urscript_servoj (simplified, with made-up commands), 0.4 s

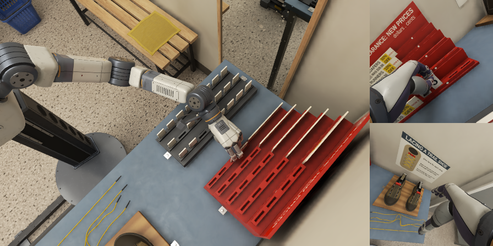R joints 125 18 -83 94 -91 97 -104, 498 6 506, 0 0 -100, 100 0 0, 96, tips 15 -12 123, 21 106 124, 4 106 125, -13 107 122, -28 104 102. L joints -3 41 28 79 70 -43 -39, 527 611 58, 41 3 -91, -91 -3 -41, 0, tips 19 -61 114, 22 -73 128, 3 -69 128, -9 -33 67, -20 -33 62. Torso joints 722. Base. Camera 713 439 990, -37 10 -92, 55 82 -13
right: servoj([2.1805, 0.3174, -1.4433, 1.6451, -1.5951, 1.6887, -1.8172])
right: rq_move(0)
right: set_thumb([0.015, -0.012, 0.123])
right: set_index([0.021, 0.106, 0.124])
right: set_middle([0.004, 0.106, 0.125])
right: set_ring([-0.013, 0.107, 0.122])
right: set_little([-0.028, 0.104, 0.102])
left: servoj([-0.0468, 0.7153, 0.4860, 1.3835, 1.2257, -0.7539, -0.6823])
left: rq_move(255)
left: set_thumb([0.019, -0.061, 0.114])
left: set_index([0.022, -0.073, 0.128])
left: set_middle([0.003, -0.069, 0.128])
left: set_ring([-0.009, -0.033, 0.067])
left: set_little([-0.020, -0.033, 0.062])
set_torso([0.722])
set_base([0.000, 0.000, 0.0000])

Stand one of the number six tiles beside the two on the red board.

left: servoj([-0.0428, 0.7052, 0.4800, 1.3631, 1.2375, -0.7408, -0.7112])
left: set_thumb([0.019, -0.064, 0.112])
left: set_index([0.022, -0.070, 0.127])
left: set_middle([0.003, -0.067, 0.127])
left: set_ring([-0.010, -0.033, 0.067])
left: set_little([-0.019, -0.034, 0.063])
set_base([0.000, 0.000, 0.0003])
